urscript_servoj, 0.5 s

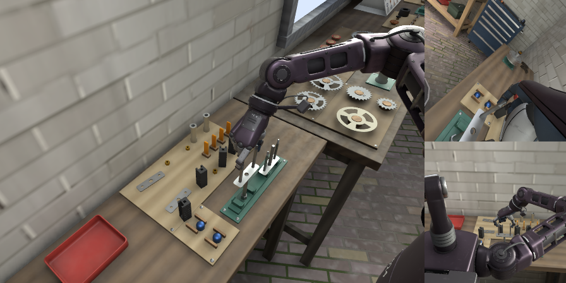R joints 108 57 -112 108 125 -55 -52, 437 -138 1029, 1 -2 -100, 0 100 -2, 41, tips 13 3 99, 13 75 98, 5 38 53, -9 35 47, -18 35 43. Torso joints 686. Base. Camera 223 276 1536, 44 -56 -70, -79 -62 1
servoj([1.8909, 0.9892, -1.9554, 1.8832, 2.1863, -0.9661, -0.9143])
rq_move(125)
set_thumb([0.013, 0.003, 0.099])
set_index([0.013, 0.075, 0.098])
set_middle([0.005, 0.038, 0.053])
set_ring([-0.009, 0.035, 0.047])
set_little([-0.018, 0.035, 0.043])
set_torso([0.686])
set_base([0.000, 0.000, 0.0000])

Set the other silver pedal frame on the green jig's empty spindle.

servoj([1.8727, 0.9903, -1.9586, 1.8866, 2.1730, -0.9512, -0.9184])
rq_move(173)
set_thumb([0.013, 0.011, 0.099])
set_index([0.013, 0.067, 0.097])
set_ring([-0.009, 0.035, 0.048])
set_base([0.000, 0.000, 0.0001])
